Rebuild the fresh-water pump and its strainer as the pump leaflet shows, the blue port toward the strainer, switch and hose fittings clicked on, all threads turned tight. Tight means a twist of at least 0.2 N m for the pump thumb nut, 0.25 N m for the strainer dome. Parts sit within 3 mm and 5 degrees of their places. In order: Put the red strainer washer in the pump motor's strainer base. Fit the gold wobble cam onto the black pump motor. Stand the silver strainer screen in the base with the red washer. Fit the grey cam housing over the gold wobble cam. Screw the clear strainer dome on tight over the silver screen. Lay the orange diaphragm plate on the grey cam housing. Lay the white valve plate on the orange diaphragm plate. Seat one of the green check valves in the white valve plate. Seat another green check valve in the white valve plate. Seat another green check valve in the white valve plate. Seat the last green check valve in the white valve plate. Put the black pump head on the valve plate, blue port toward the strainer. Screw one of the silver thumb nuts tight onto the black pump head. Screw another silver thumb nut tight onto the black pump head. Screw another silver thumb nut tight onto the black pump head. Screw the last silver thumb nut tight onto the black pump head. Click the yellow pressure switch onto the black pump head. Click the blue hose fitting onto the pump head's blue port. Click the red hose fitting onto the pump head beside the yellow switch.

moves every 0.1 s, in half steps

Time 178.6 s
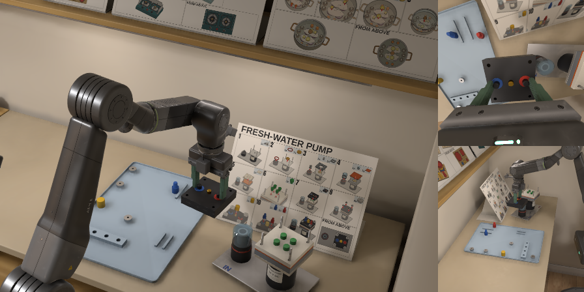C534 R503754578499600500584501445077e443654520

R583456437501506498500
R585460437499506498500
R585462436498506499500
R586470434500506500500
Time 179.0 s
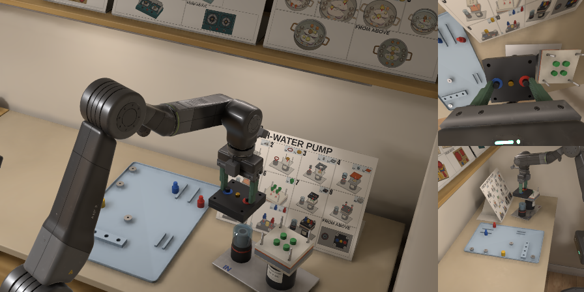C534 R522746564499600500581500442077e450654514

R588478434501506498500
R588484434
R588488434500504500500
R583496437500506500500
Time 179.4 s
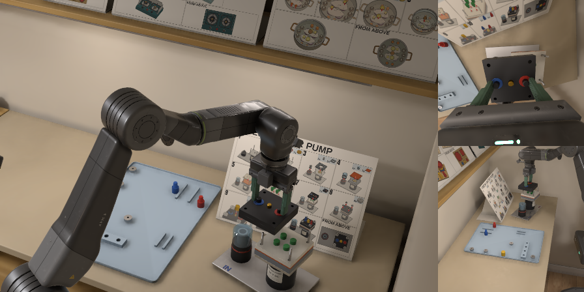C534 R541744550499600500579501439077e461657511

R573502443499506498500
R548512461499504498500
R524518479
R506512491
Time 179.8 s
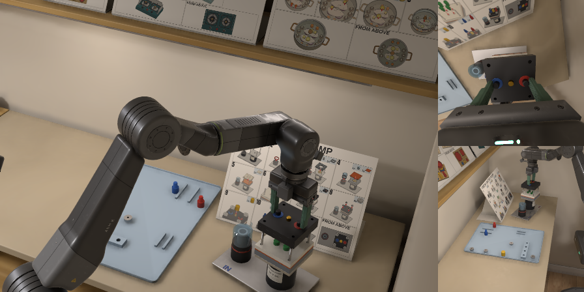C534 R551747543500600500577500437077e468661509

R499502496500500500500
hold
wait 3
R496496501
R494496500
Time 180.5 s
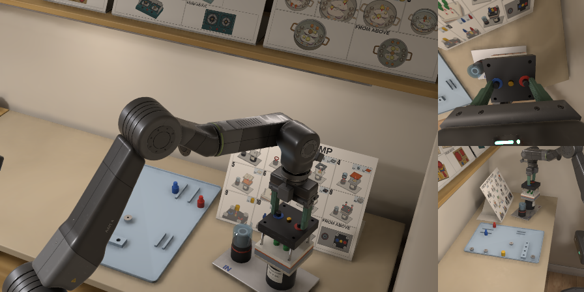C534 R551748543500600500577500437077e469661509

hold
hold
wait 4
R497498497
R497502497
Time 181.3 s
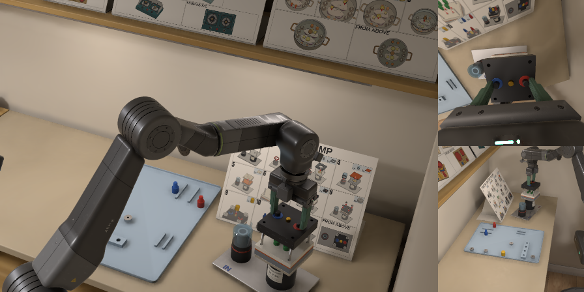C534 R550748543500600499577500437077e468661509

R497504497
R498506499
R498506499
R496506499
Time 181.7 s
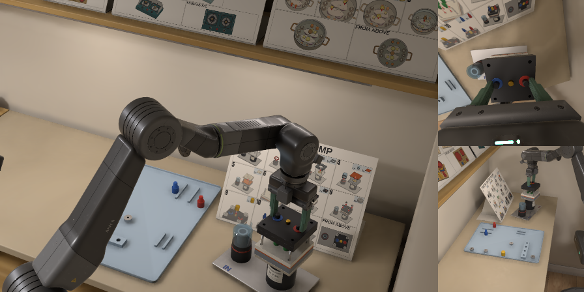C534 R551750543500600499577500437077e469661509

R497504497
R497504497
R499502498
R498500499
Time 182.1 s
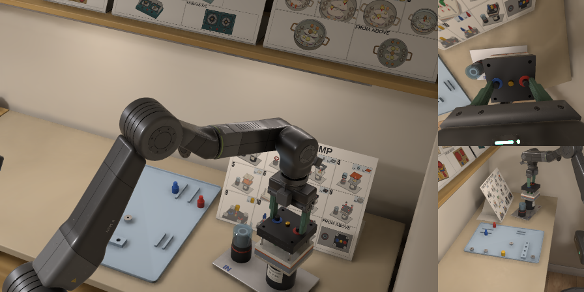C534 R551751543500600499577500437077e469662510

hold
hold
hold
R497508497
R497522497
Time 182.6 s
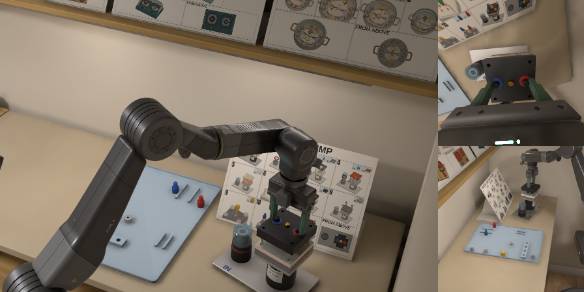C534 R550753543500600500577500437077e469662510

R499530498
R496528499
R496520499
R496512499
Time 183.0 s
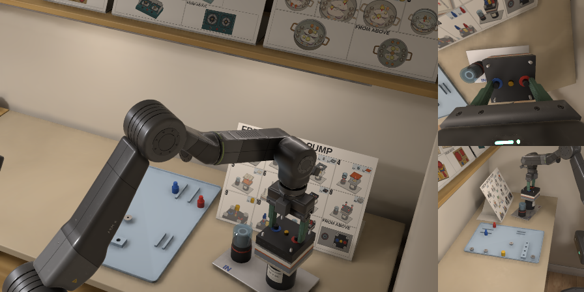C534 R550759543500600499577500437077e471663511

hold
R499500498
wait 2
R496498499500500500510
hold
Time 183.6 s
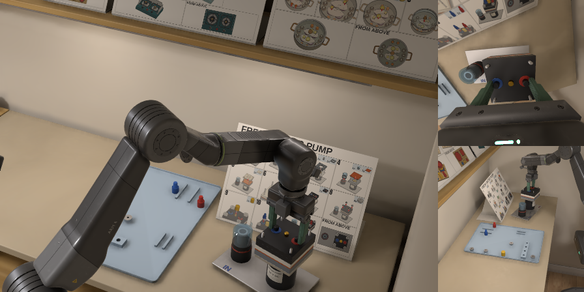C534 R550760543500600500577500437077e471664511

hold
hold
R499496498
R499484498
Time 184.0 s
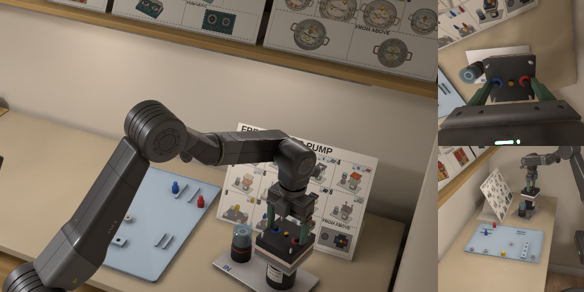C534 R550760543500600499577500437087e471664511

R492472500500500500460
R467464514500496500460
R436466531500492500460
R412478543500488500461
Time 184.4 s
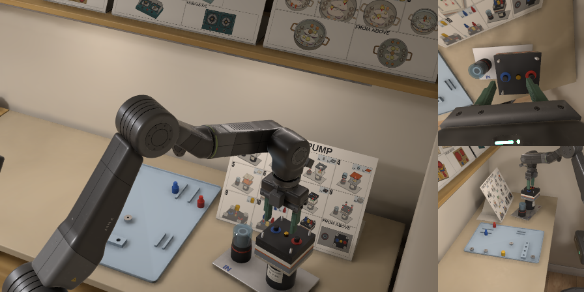C534 R544753546500600499579500439055e466660511

R402492549500486500500
R400506550500486500500
R400514550502486501500
R400522550502486501500
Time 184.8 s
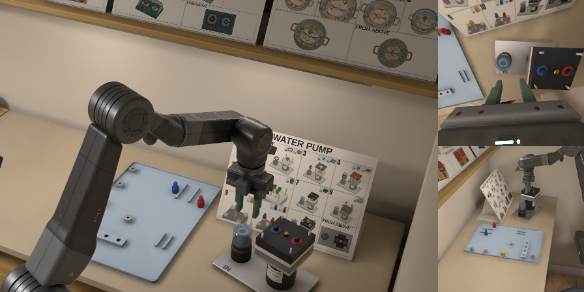C534 R523754557500600500585500448038e453654512

R400528548500486500500
R403536547500486500500
R405538547500484500500
R405538547501486502500
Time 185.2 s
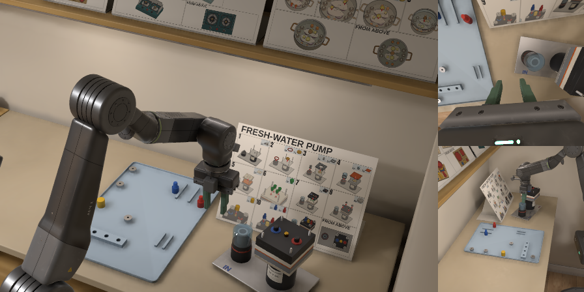C534 R503762568501600499590499457038e444652517

R403538547501486502500
R403540547500486500500
R405540547500486500500
R405538547502486501500
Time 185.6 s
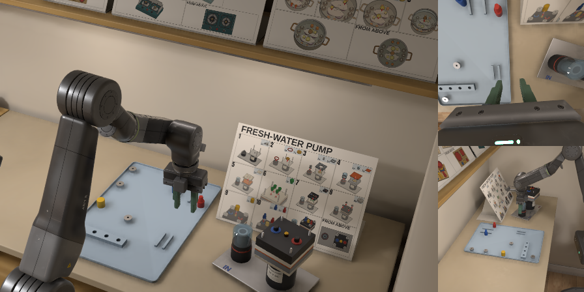C534 R482771579500600499594499467038e437653523

R405538547502486501500
R405538547502486501500
R405540547500486500500
R405540545500486500500
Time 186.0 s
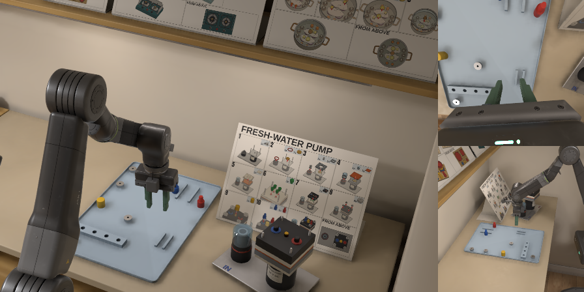C534 R462779589501600499597499477038e428656532

R407540546501486502500
R414542544501486502500
R426544538502486501500
R450540524
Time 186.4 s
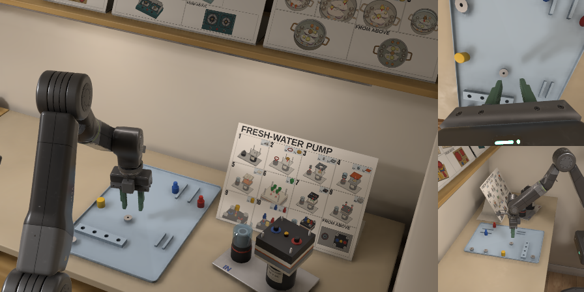C534 R443789599500600500599500488038e420662541

R477530510
R493516502
hold
hold
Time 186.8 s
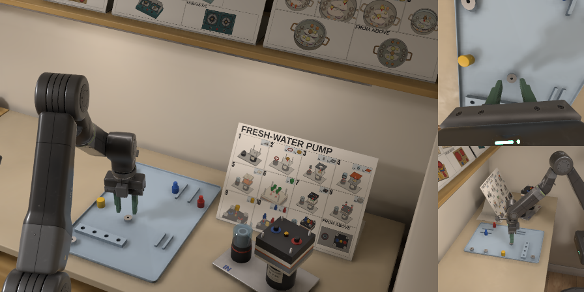C534 R440793600500600500599500488038e418664544

hold
hold
hold
R502498499
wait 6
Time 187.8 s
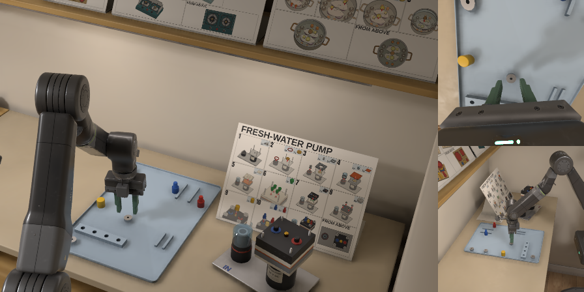C534 R440793601500600500599500488038e419664544

R501516498
R501534498
R501536498
R501528498
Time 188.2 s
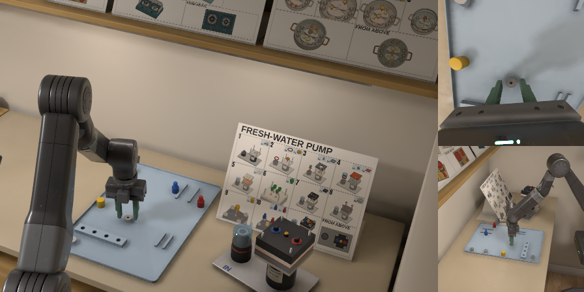C534 R441800601500600500599500488038e419667547

R501514498
R501506498500500500462
hold
hold
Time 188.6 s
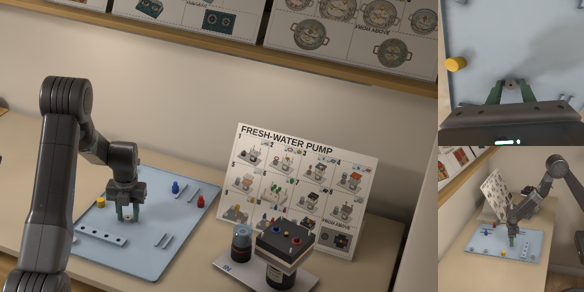C534 R441801601500600500599500488027e419669548

hold
hold
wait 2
R503484497
R510466494500498500500
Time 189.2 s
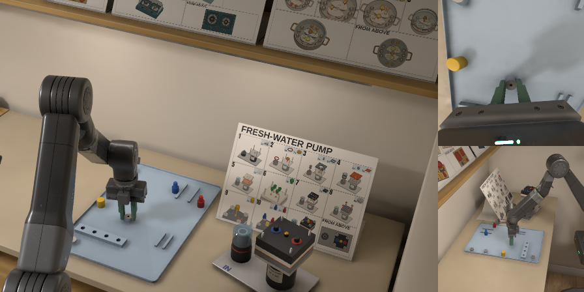C534 R441799601500600500599500489023e419668548

R529452483500492500500
R552446474500484500500
R573448465500476500500
R585454460500472500500
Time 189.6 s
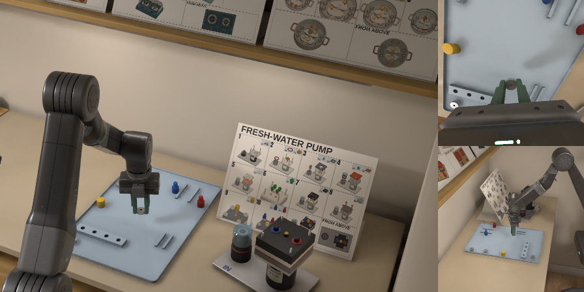C534 R454788595500600501600500502023e424662540

R588458457498472499500
R590458457498474499500
R590458457500474500500
R590460457501472498500
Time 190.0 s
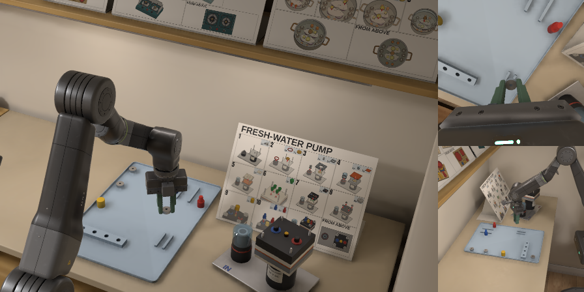C534 R473780586499600500597501522023e433658532

R589458459501472498500
R590458457498472499500
R590458457498472499500
R589458459501472498500
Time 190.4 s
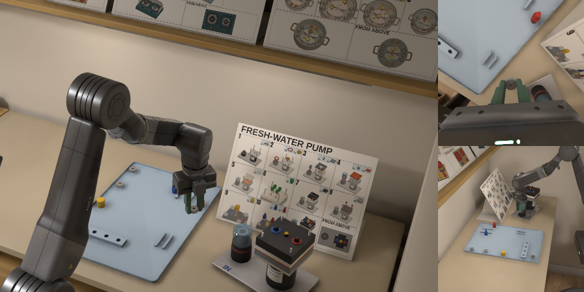C534 R493771577499600500590501543023e442656525

R587460459501472498500
R588460457500474500500
R588458457500474500500
R589458459501472498500
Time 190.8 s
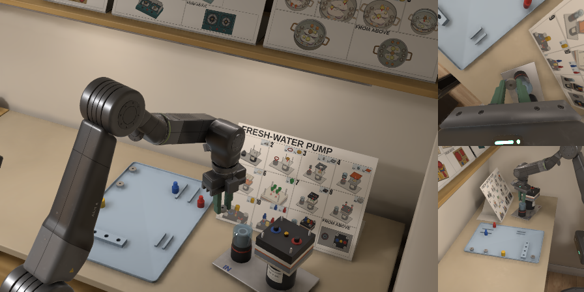C534 R512762568499600500580500560023e449655519

R587460459499472498500
R587460459498472499500
R587460459500472500500
R585464458501474498500
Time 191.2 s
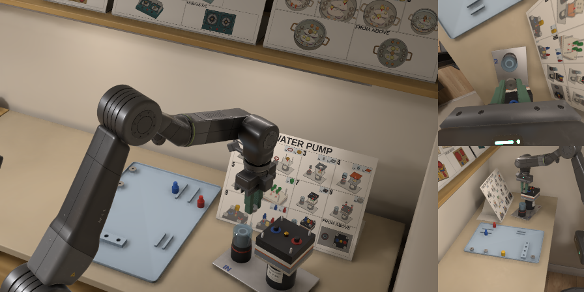C534 R532754560499600500566501576023e458658516

R586472456501474498500
R590482457500474500500
R594490456500474500500
R592492456501472498500
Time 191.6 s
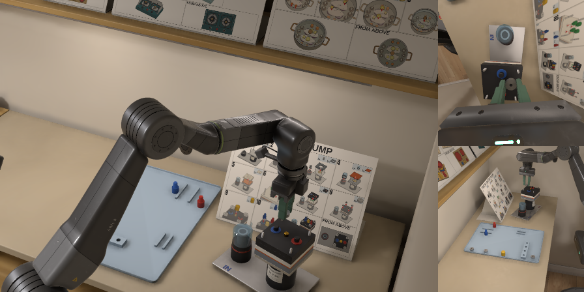C534 R552751551499600500549500587023e470664514

R583496460501474498500
R569504466501476498500
R545514477
R522518487500496500500
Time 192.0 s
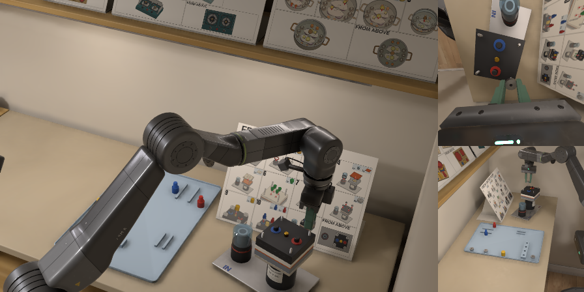C534 R565753545500600500537500593023e480672513

R507512496
hold
hold
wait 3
R494496498
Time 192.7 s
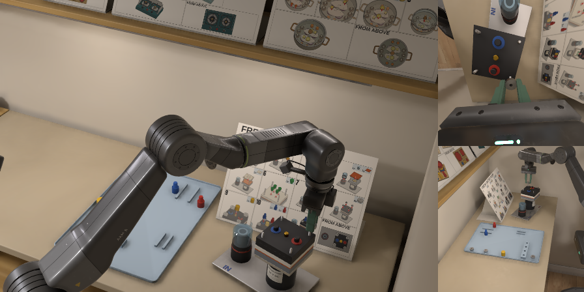C534 R566754545500600500537500593023e481674513

hold
R494498498
hold
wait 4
R499500498
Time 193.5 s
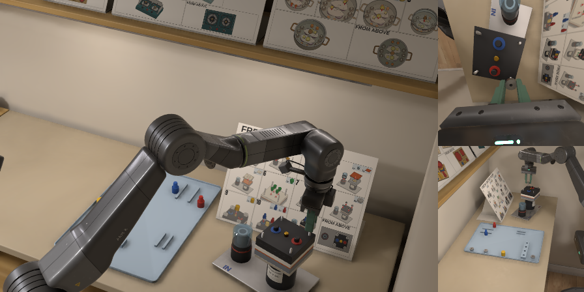C534 R565754545500600500537500593023e481673513

R499504498
R499508498
R496508499
R496508499
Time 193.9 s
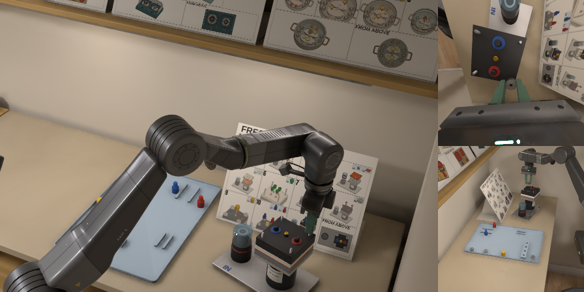C534 R566756545499600500537500593023e481674513

R496510499
R499510498
R499508498
R497506497
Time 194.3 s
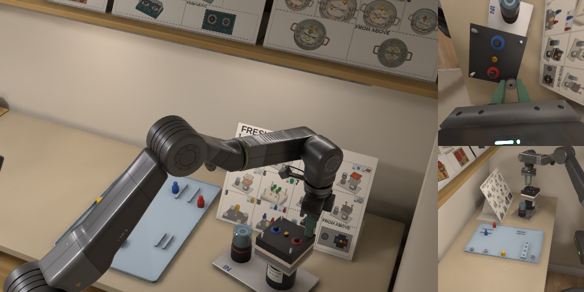C534 R566758544499600500537500593023e482674514

hold
hold
R498498499500544500500
R498498499500590500500
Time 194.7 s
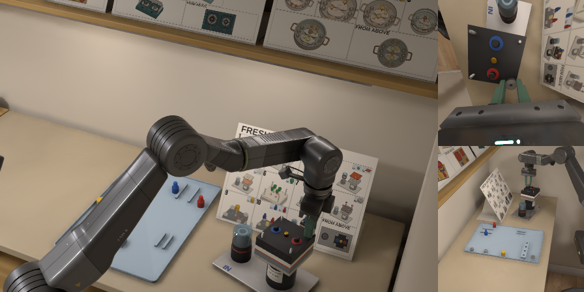C534 R566759544499600500548500588023e482674514

R496498499501610498500
R496498499500612500500
R496498499500610500500
R496498499500610500500
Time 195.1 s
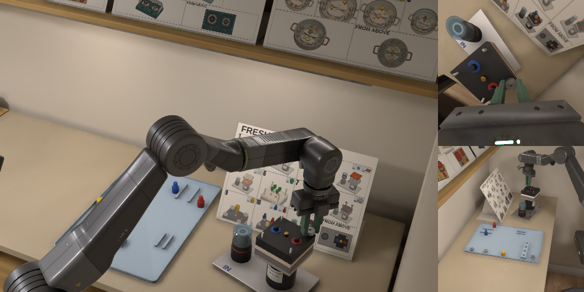C534 R566759544500600500597500525023e482674514

R496498499500610500500
R496498499500610500500
R496498499500612500500
R496498499500612500500
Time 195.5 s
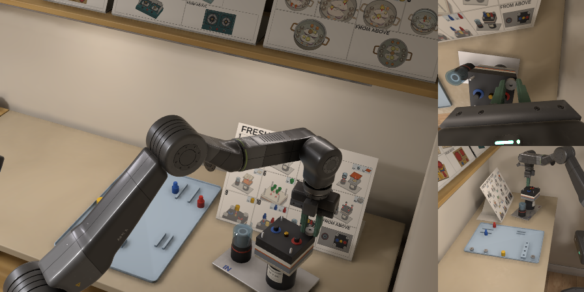C534 R566759544500600500584500446023e482674514

R496498499500610500500
R496498499500610500500
R496498499500610500500
R496498499500612500500
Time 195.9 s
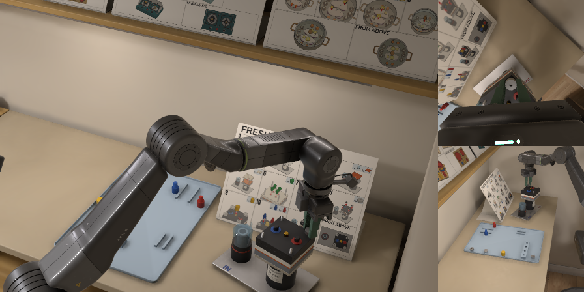C534 R566759544500600500517500402023e482674514

R496498499500612500500
R496498499500610500500
R496498499500610500500
R496498499500610500500
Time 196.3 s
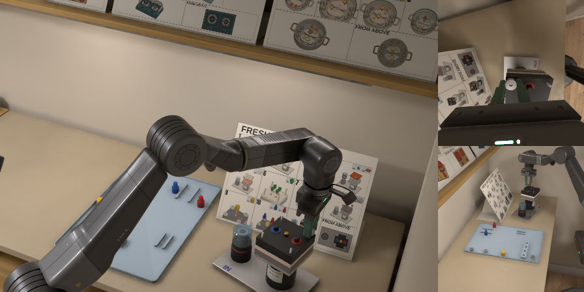C534 R566759544500600500439500421023e482674514

R496498499500610500500
R496498499500612500500
R496498499500612500500
R496498499500610500500
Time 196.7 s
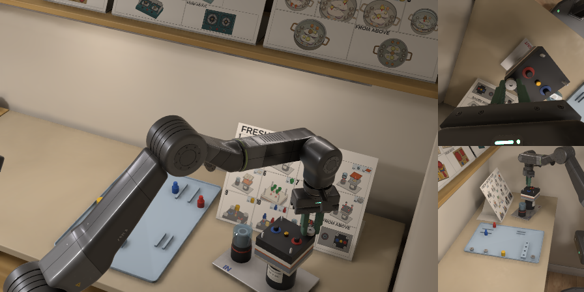C534 R566759544500600500400500491023e482674514

R496498499500610500500
R498500499500604500510
R498500499500566500500
R498500499500524500500
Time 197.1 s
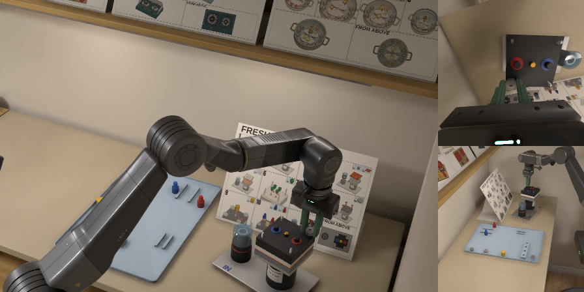C534 R566759544500600500417500556023e482674514

hold
hold
hold
R497496497500492500500
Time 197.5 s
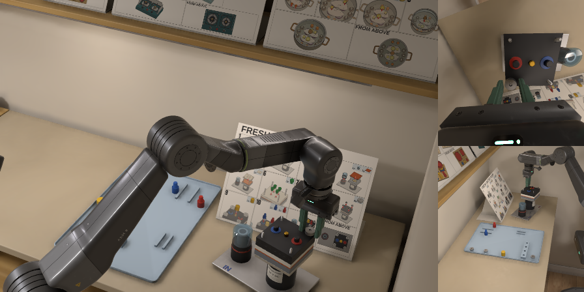C534 R566759545500600500418500557033e482674514

R497496497500454500500
R497496497501412498500
R498498499501392498500
R498498499500388500500
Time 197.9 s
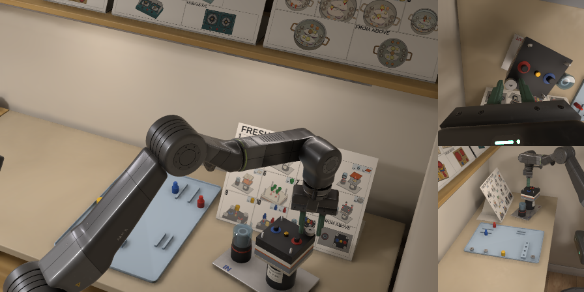C534 R566759545500600500400500507033e482674514

R496498499499388502500
R497498497500388500500
R499498498500388500500
R499498498500388500500
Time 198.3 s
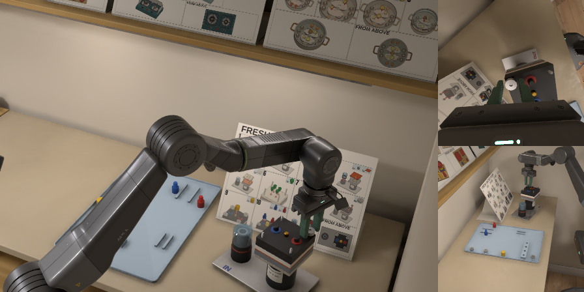C534 R566759544500600500428500431033e482674514

R498498499500388500500
R496498499500388500500
R496496499500388500500
R497498497500388500500
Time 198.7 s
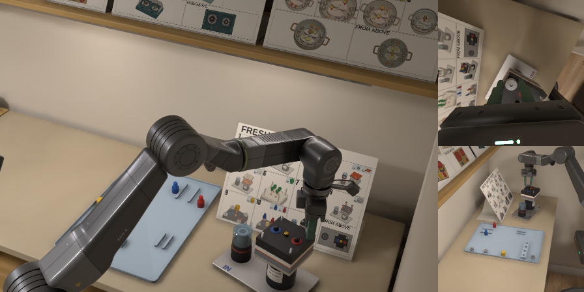C534 R566759545500600500503500400033e482674514

R499498498500390500500
R498498499500390500500
R496498499500388500500
R496498499500388500500
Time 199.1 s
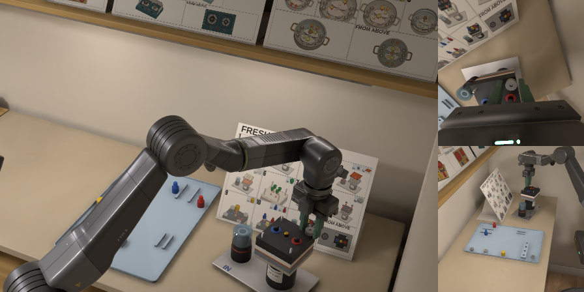C534 R566759545500600500576500435033e482674514

R499498498500388500500
R499498498500388500500
R496498499500388500500
R496496499500388500500
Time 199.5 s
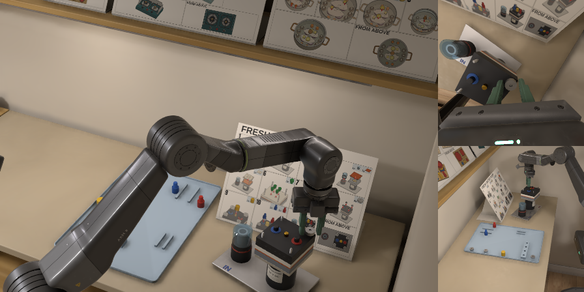C534 R566759545500600500599500512033e482674514

R498496499500388500500
R499498498500388500500
R497500497500388500500
R497498497500388500500
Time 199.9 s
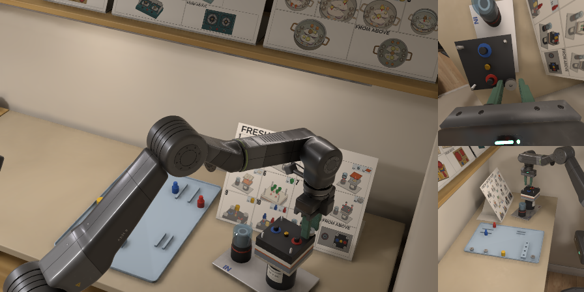C534 R565759544499600499558501582033e482674514

R498496499502388499500
R498498499502396501467
R497498497500434500500
R498498499500472500500
